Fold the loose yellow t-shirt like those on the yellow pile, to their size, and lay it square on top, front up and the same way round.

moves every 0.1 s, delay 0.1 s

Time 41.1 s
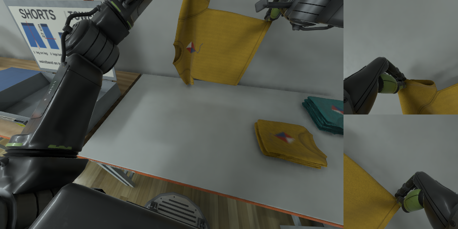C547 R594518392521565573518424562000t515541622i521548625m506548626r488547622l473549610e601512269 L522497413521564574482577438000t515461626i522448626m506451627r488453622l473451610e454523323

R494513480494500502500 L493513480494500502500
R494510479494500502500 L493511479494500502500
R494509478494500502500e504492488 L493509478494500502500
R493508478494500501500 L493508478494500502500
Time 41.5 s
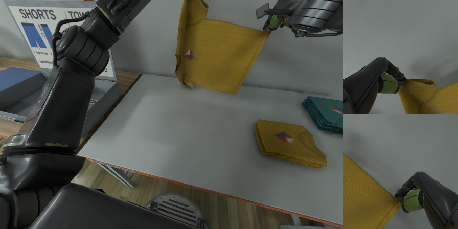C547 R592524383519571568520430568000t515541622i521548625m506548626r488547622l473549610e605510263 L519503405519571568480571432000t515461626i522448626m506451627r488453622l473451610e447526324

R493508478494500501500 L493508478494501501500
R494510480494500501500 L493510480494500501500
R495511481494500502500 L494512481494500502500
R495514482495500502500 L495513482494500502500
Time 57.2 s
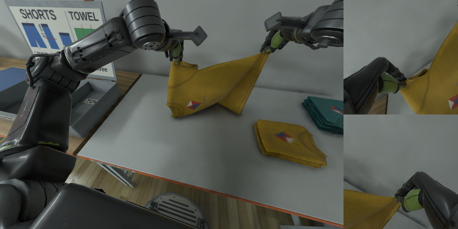C547 R585536363511585552518447583000t515542622i521548625m506548626r488547622l473549610e611506250 L507545361515590542470544416000t515461626i522448626m506451627r488453622l473451610e420541323

R497504493498501501500e503504500 L497498498
R496508490498501501500e507508500 L495497497
R495511488497501500500e506507499 L494497497
R495512486497501500500e504503497 L494497497
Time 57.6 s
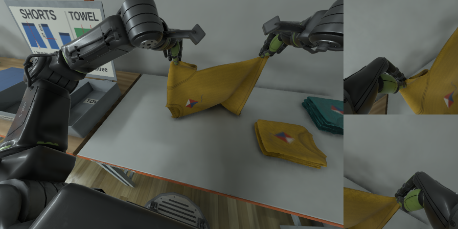C547 R584539360511586549519449584000t515542622i521548625m506548626r488547622l473549610e613508250 L506545360515590541470544415000t515461626i522448626m506451627r488453622l473451610e419541322

R494513485497500501500 L494498496499500501500
R494512485496500501500 L494498496
R494513485496501501500 L495498496499500500500
R494513485496501501500 L495499495499500500500
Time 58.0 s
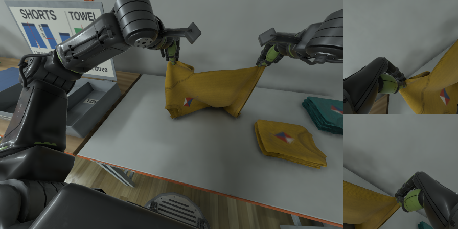C547 R581545354511589545521454586000t515542622i521548625m506548626r488547622l473549610e614509248 L503544359514591540469542415000t515461626i522448626m506451627r488453622l473451610e418540322

R493512485496500501500 L495499495
R493512484496500501500 L495500496499500500500
R493513484496501501500 L495500496
R494513485496501501500 L495500495499501501500
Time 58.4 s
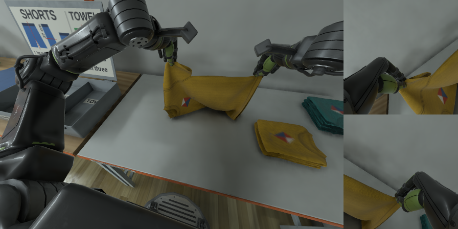C547 R578551347509591540522459589000t515542622i521548625m506548626r488547622l473549610e616510246 L501544358514591539469541414000t515461626i522448626m506451627r488453622l473451610e416540321

R493512485495500501500 L496501495498501501500
R493512485495500501500 L496501495
R493513484496501501500e499498497 L496501494499500501500
R494513484496501501500 L497501493498500501500
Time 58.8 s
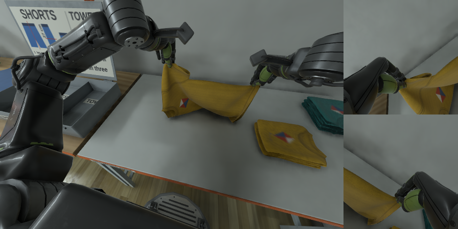C547 R575557341508594534523465591000t515542622i521548625m506548626r488547622l473549610e616510245 L500545356514592537468539414000t515461626i522448626m506451627r488453622l473451610e414541320

R494512485495500501500 L498501493
R495512485495500501500 L498502493498501501500
R494513484496501501500 L497504492497500501500e495498498
R494513484496501501500 L497506491497500501500
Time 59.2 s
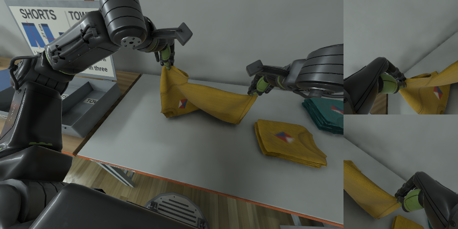C547 R573563334507596527524472593000t515542622i521548625m506548626r488547622l473549610e617510244 L499546353513593534467536413000t515461626i522448626m506451627r488453622l473451610e414540320

R495512484495501501500 L497507490497500501500
R495513484495501501500 L497508490497500501500
R495513485496501501500 L497508490496500502500
R495512485496501501500 L497509490496500502500
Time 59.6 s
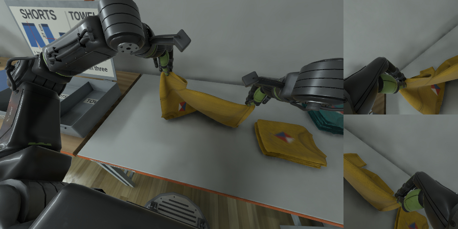C547 R571569327506598521526478594000t515542622i521548625m506548626r488547622l473549610e617511244 L498550349511595530467532411000t515461626i522448626m506451627r488453622l473451610e412540319

R495510487496501501500 L497509490497500501500
R496508489496501501500 L497507491497500501500
R497506492497501501500 L498504494
R499503495 L499502496
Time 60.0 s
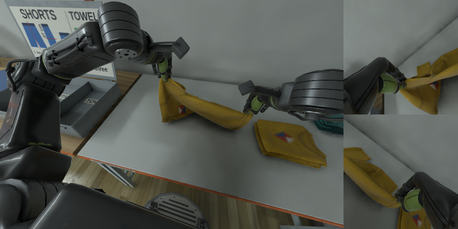C547 R569574322504599515528484595000t515542622i521548625m506548626r488547622l473549610e618511244 L496554345509596525466526410000t515461626i522448626m506451627r488453622l473451610e412541319

hold
hold
hold
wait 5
B496500500
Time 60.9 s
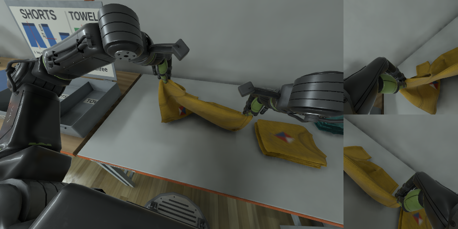C547 R569574322504599515528485595000t515542622i521548625m506548626r488547622l473549610e618511244 L496554345509597525466526410000t515461626i522448626m506451627r488453622l473451610e412542319

B485500500
R499498497 L499498497500500500500 B470500500
B461500500
B461500500
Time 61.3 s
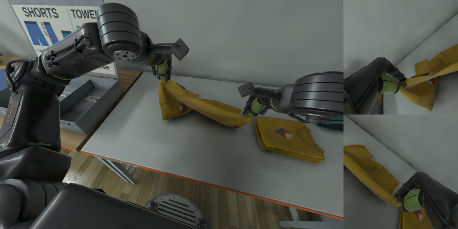C547 R568575320504599514528485595000t515542622i521548625m506548626r488547622l473549610e618511244 L496555343509597524466525409000t515461626i522448626m506451627r488453622l473451610e412541319

B471500500
L502502506
hold
hold
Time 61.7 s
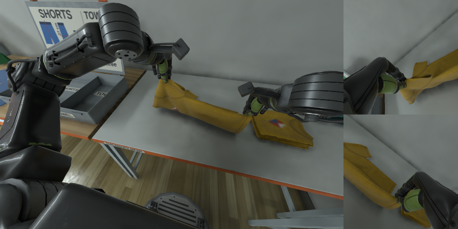C546 R569574323504599515528484595000t515542622i521548625m506548626r488547622l473549610e618512247 L497554346509596525466527410000t515461626i522448626m506451627r488453622l473451610e412542321

hold
hold
hold
hold
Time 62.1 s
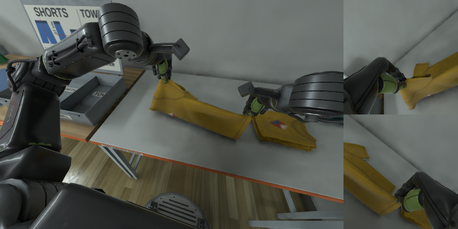C547 R569574321504599515528485595000t515542622i521548625m506548626r488547622l473549610e618511244 L496554344509597524466526410000t515461626i522448626m506451627r488453622l473451610e412541319

hold
hold
hold
hold
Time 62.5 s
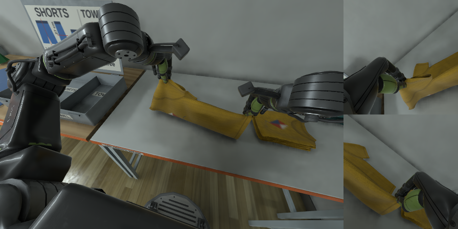C547 R569574322504599515528485595000t515542622i521548625m506548626r488547622l473549610e618511244 L496554345509597524466526410000t515461626i522448626m506451627r488453622l473451610e412541319

hold
hold
hold
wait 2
R500502497499500500500 L500502497499501500500
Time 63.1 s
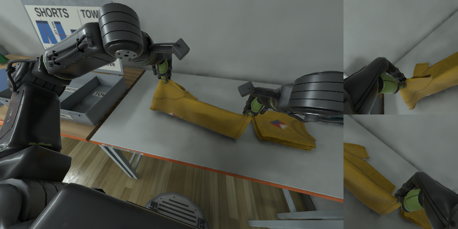C547 R569574322504599515528485595000t515542622i521548625m506548626r488547622l473549610e618511244 L496554345509597524466526410000t515461626i522448626m506451627r488453622l473451610e412541319

R501506495498499500500 L501506495498502501500
R502511493498499501500 L501510494498502501500
R502514492497498501500 L502513493497503501500
R502515490496498501500e508513499 L502515491496504502500
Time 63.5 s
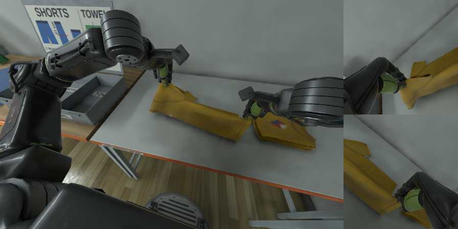C547 R569578320503599512527488595000t515542622i521548625m506548626r488547622l473549610e619513244 L497558343509597521463523410000t515461626i522448626m506451627r488453622l473451610e412543319

R503516490497498501500e510518499 L502516490496504502500
R503516490497498501500e509516498 L502516489496504502500
R503516489497498500500 L502516489496503502500
R503515489497498500500 L502515489496503501500
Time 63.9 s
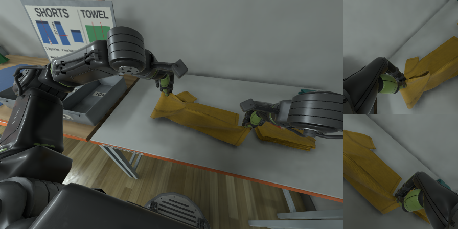C547 R570586316501600507524493597000t516542622i521548625m506548626r488547622l473549610e622519243 L498566339507599515457516411000t515461626i522448626m506451627r488453622l473451610e411546319

R503514490498498501500e508515495 L502515488496503501500
R502514490498498501500e509520496 L502515488497503502500
R503514489498498500500 L503515488497503502500
R503514489498498500500 L503515487497503502500
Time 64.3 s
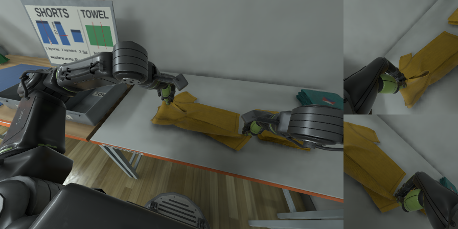C547 R572592311501600503522497598000t516542622i521548625m506548626r488547622l473549610e626525241 L499572334505599509453511412000t515460626i522448626m506451627r488453622l473451610e411548320

R503513490498498500500 L502515487497503502500
R502512490e507514494 L501514488497503501500
R502510491499499500500e507517494 L501512489497503501500
R502508492499499501500 L501509490
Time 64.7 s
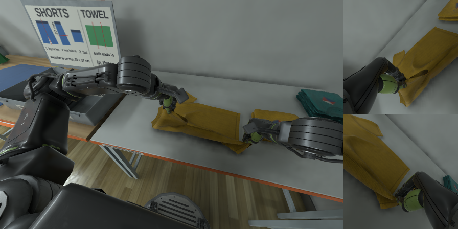C547 R573598307501600501519499598000t515542622i521548625m506548626r488547622l473549610e628531239 L500579328503600505449506414000t515460626i522448626m506451627r488453622l473451610e412551320

R501506494 L501506492499501501500
L500503496
R500500499
hold
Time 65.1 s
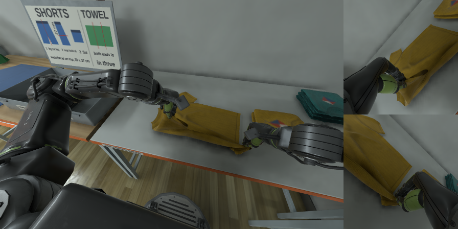C547 R573601305500600500519500598000t515542622i521548625m506548626r488547622l473549610e630535237 L500582326502600503448504415000t515460626i522448626m506451627r488453622l473451610e413553321

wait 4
L499499499
hold
L500499500
R499499500499500500500 L501499504499499501500
R499499501498500500500 L501500508498499501500
R500499503497500500500 L502500512497498501500
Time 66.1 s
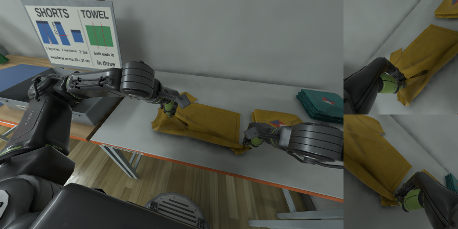C547 R574601306500600499519501598000t515542622i521548625m506548626r488547622l473549610e630534238 L500582327501600502449502414000t515460626i522448626m506451627r488453622l473451610e414553321

R499500504496501500500 L503501515496497502500
R499500504495501501500 L504502516496497503500
R500500504495502501500 L504503517496497502500
R499500504495502501500 L504504517496497502500
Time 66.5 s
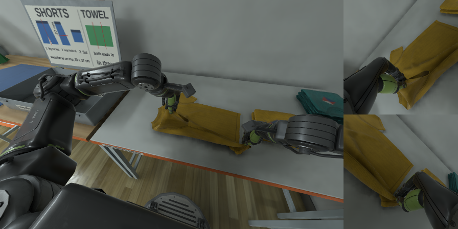C547 R574601307499600493520508598000t515542622i521548625m506548626r488547622l473549610e628533240 L502583334498600496452496412000t515460626i522448626m506451627r488453622l473451610e416553322

R499501503495501501500 L503505516496497502500
R499501504495501501500 L503505515495497502500
R499500504495502501500 L503506515495496502500e508498504
R498501503495502501500 L503509515495496503500
